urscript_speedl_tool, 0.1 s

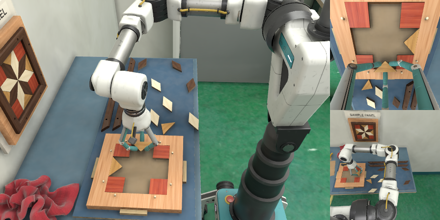R -92 750 605, 1 99 16, -83 -8 55, 27, tips 0 -19 199, 17 11 199, -18 11 199. Base. Camera 799, -1 70 72, 100 2 0

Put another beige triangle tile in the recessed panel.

speedl(in_tool([-0.010, -0.003, 0.033, -0.02, -0.12, 0.01]), a=5)
rq_move(237)
set_thumb([0.000, -0.018, 0.002])
set_index([0.022, 0.006, 0.004])
set_middle([-0.026, 0.007, 0.010])
set_base([0.000, 0.000, 0.00])
